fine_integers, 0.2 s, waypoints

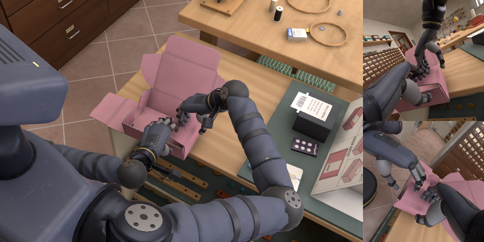R 526 -83 894, 0 1 -100, 2 100 1, 45, tips 15 16 124, 21 75 125, 4 77 125, -13 77 121, -27 79 109. L 456 -55 886, 58 -1 -81, -79 -25 -56, 47, tips 15 -16 124, 21 -78 126, 4 -78 125, -12 -79 122, -28 -80 109. Base. Camera -100 -395 1800, 54 30 -78, 52 -86 3
52564,-8332,89406,340,31395,107,4487,1508,1636,12443,2075,7515,12504,401,7732,12497,-1283,7721,12143,-2719,7936,10911,45555,-5460,88630,-21182,16505,-6907,4663,1507,-1595,12439,2140,-7757,12551,435,-7760,12515,-1217,-7858,12168,-2780,-8017,10916,0,0,0

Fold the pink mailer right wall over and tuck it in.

52505,-8458,89036,375,31444,86,4556,1529,1674,12444,2069,7758,12600,400,7729,12560,-1280,7738,12145,-2724,7927,10908,46012,-5775,87604,-21191,16540,-6899,4679,1519,-1581,12440,2137,-7769,12552,438,-7762,12513,-1214,-7870,12171,-2763,-8009,10939,-108,1,-1
